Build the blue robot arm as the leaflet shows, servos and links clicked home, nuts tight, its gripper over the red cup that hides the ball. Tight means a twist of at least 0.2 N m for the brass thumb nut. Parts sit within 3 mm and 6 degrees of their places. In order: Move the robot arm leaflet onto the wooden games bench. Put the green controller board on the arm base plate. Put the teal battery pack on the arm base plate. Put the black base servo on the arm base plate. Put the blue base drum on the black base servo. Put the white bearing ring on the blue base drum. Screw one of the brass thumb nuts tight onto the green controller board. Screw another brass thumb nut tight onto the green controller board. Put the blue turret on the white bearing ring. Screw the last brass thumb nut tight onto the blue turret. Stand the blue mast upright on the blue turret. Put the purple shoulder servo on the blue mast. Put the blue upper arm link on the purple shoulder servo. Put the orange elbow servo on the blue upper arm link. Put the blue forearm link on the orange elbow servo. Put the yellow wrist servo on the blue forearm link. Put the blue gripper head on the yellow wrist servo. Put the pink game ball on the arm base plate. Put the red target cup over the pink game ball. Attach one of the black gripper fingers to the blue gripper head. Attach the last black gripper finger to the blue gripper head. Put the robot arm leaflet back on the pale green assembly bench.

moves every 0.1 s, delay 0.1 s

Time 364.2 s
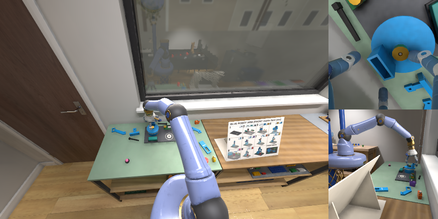C541 R471683412499597523417512445086t500450647i546527647m457525647e513586338

R500500506
R501500506i496495499
R501499506
R501499504i495493499
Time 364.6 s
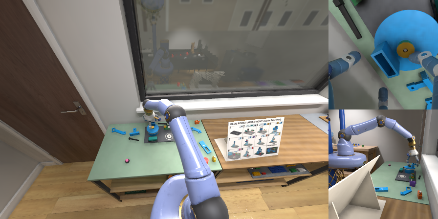C541 R470683414499597522417512445086t500450647i545528647m457525647e512588339

hold
Ri494491500
hold
R501499502i494490500
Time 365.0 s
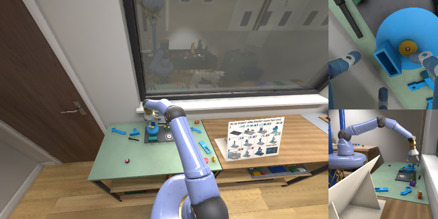C541 R470682415499597523417512445086t500450647i544528646m457525647e512589339

R495493502
R490488501i495490500
R492491499i500497500
Ri503504500
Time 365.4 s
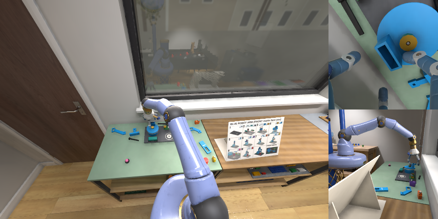C541 R468680415499597523417512445080t500450647i540519646m457525647e511589338

Ri504506500
hold
R502499499
R513498495
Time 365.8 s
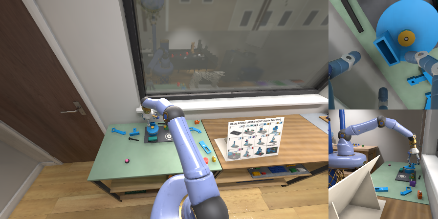C541 R467679415499597523417512445083t500450647i543524646m457525647e511589338

R524498492
R528500500
R525504510
R514508511
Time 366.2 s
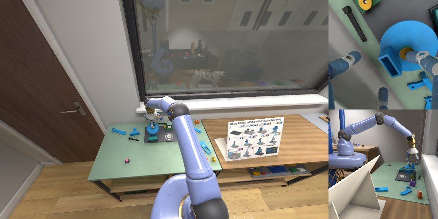C541 R475679414499597523418512445084t500450647i543524646m457525647e516583338

R504509506
hold
R500501501
hold
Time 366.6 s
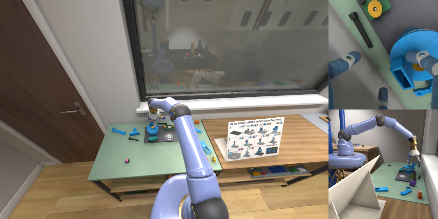C541 R479682417499597523418512445084t500450647i543524646m457525647e518587340

hold
R500500499
R498500498
R497501497
R496501496
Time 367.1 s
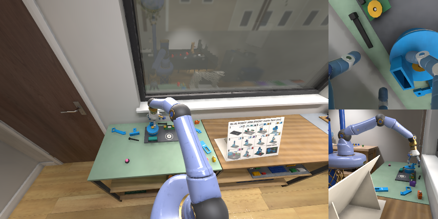C541 R479682417499597523417512445084t500450647i543524646m457525647e517587339

R496501496
R496501495i501503501
R497500494i502505501
R498500494i503507501
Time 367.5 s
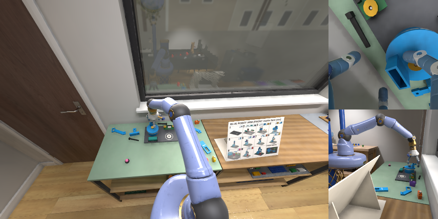C541 R478682415499597523418512445081t500450647i541520646m457525647e517586339

R497501493i505509501
R496501493i506511500
R495501492i508512500
R494501493i509514500
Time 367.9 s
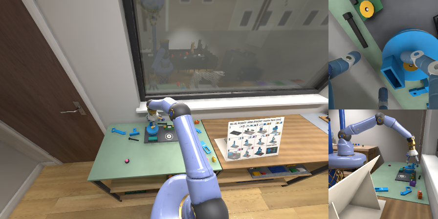C541 R477682413499597523418512444079t500450647i539517646m457525647e517584338

R493500494i511515500
R492500496i506514500
R495500498i501507500
R496500499i496497500
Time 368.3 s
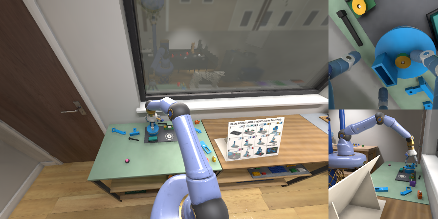C541 R475682411499597523418512444089t500450647i549531646m457525647e516583337

R495499500i494494500
R494500501i495493500
R494500502
R495500503i497497500
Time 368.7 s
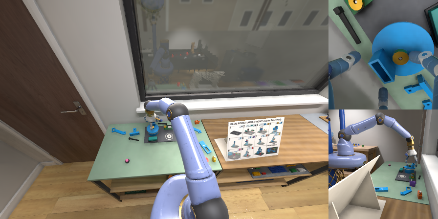C541 R473683411499597523417512445086t500450647i546528646m457525647e514584337

R496500503i497497500
R497500504i497497500
R498499505i497497500
R499499506
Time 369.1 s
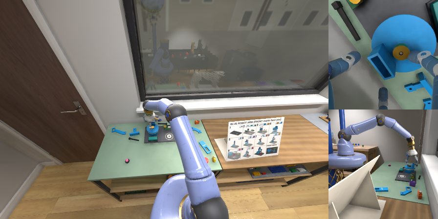C541 R471683412499597523417512445085t500450647i545526646m457525647e513586338

R500500506i496496500
R501500507i495495500
R501500506i493494500
Ri494492500
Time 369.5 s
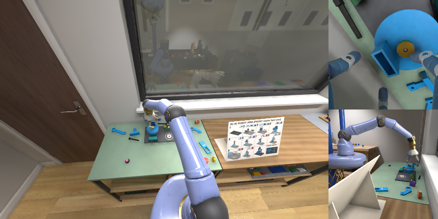C541 R470682415499597523417512445086t500450647i545529646m457525647e512588339

hold
R501500500i500495500
Ri502495500
R498496500
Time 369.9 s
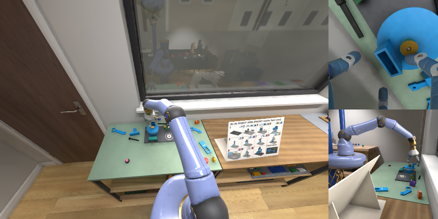C541 R470682415499597523417512445081t500450647i539525646m457525647e512589339

R492490500i503496500
R490489500i503497500
Ri502501500
R498498499i502504500
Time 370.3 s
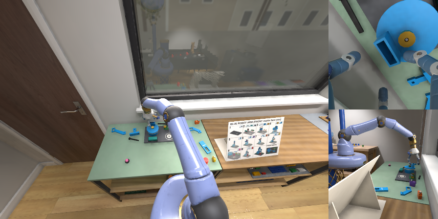C541 R467679415499597523417512445082t500450647i542521647m457525647e511589338

Ri501504500
R500500500
R507500498
R520498493
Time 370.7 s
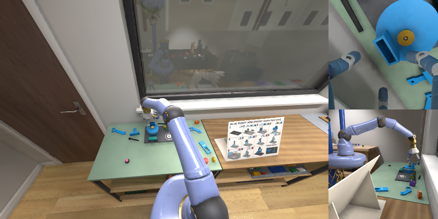C541 R467679415499597523418512445084t500450647i543525647m457525647e511589338

R528498495
R527502506
R519506512
R509508509
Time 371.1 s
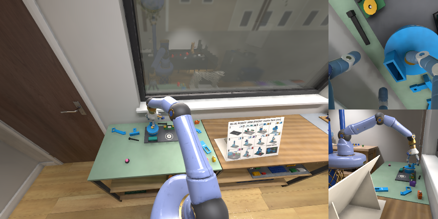C541 R478680416499597523417512445084t500450647i543525647m457525647e517584338

R502507503
R500503501
hold
hold
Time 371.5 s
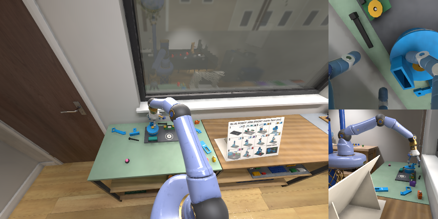C541 R479682417499597523418512445084t500450647i543525647m457525647e518587339

hold
R499500499
R498501497
R496501496
R496501496
R496500496
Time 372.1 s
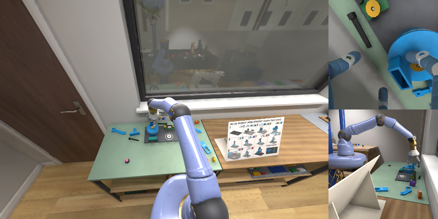C541 R478682416499597523418512445083t500450647i543523647m457525647e517586339

R496500495
R497500494i500504500
R498500494i500506500
R498500493i502507500
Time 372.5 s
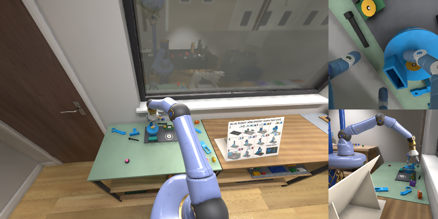C541 R477682415499597523418512445082t500450647i542520646m457525647e517585338

R496500493i503509500
R495500494
R494500495i502510500
R494499496i499509500
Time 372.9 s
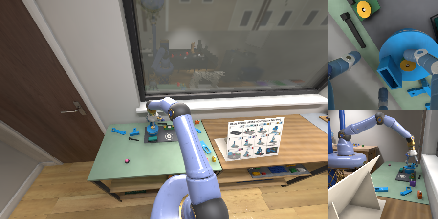C541 R476683412499597523418512444085t500450647i546522646m457525647e516583338

R495499498i497506500
R496500499i497501500
R495500499i498495500
R494500500
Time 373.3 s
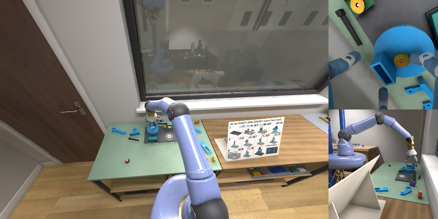C541 R474682411499597523418512445087t500450647i544531646m457525647e515583337

R494500501i499496500
R495500503i498497500
R496500504i498497500
R497500504i497497500
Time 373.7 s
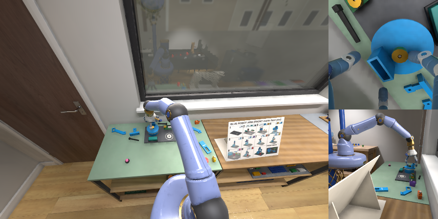C541 R472682411499597523417512445086t500450647i545527646m457525647e514584338

R497499505i497496500
R498500506
R499500506i496496500
R501500506
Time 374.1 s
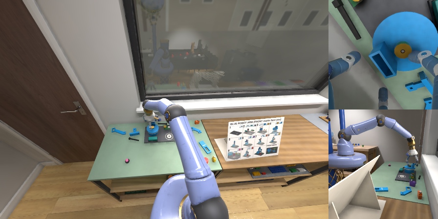C541 R470682413499597523417512445086t500450647i546527646m457525647e512587338

R501500507i493494501
hold
Ri494492500
hold
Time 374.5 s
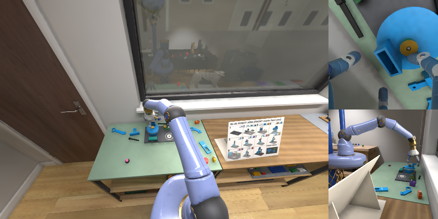C541 R470682415499597523417512445083t500450647i541526647m457525647e512589339

Ri500495500
R500499500i501496500
R495493500i502496500
R490488500i503496499
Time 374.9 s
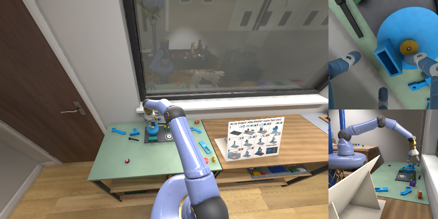C541 R470682415499597523417512445081t500450647i539524647m457525647e512589339

R492491499i503498499
R496496500i502503500
Ri502504500
hold
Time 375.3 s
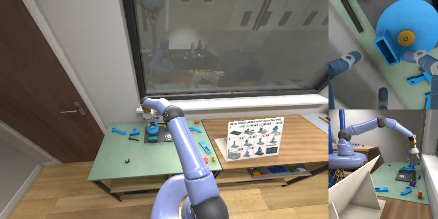C541 R467679415499597523417512445082t500450647i542521646m457525647e510589338

R502500498i501502500
R514499494
R525498493
R528500501
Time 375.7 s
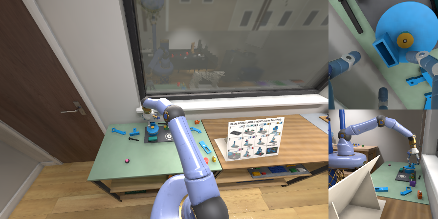C541 R469679414499597523417512445084t500450647i543525646m457525647e512586338

R525504510
R515507511
R504508506
R500506502
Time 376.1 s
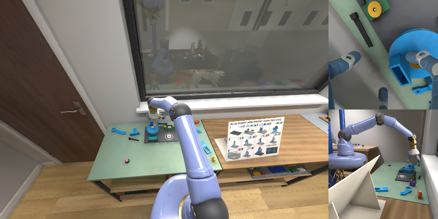C541 R479680417499597523418512445084t500450647i543525646m457525647e518585339

hold
hold
hold
hold
R498500498
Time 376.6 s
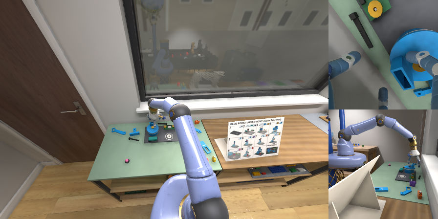C541 R479682417499597523418512445084t500450647i543525646m457525647e518587339

R497500497
R496501496
R496501496
R496500496
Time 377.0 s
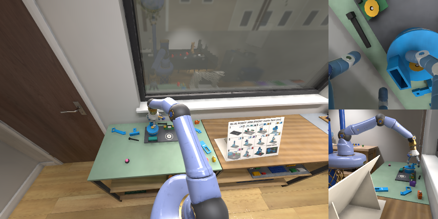C541 R478682416499597523418512445083t500450647i544523646m457525647e517586339

R497500495i499503500
R498500494i499505500
R498500493i500506500
R497500493i502508501
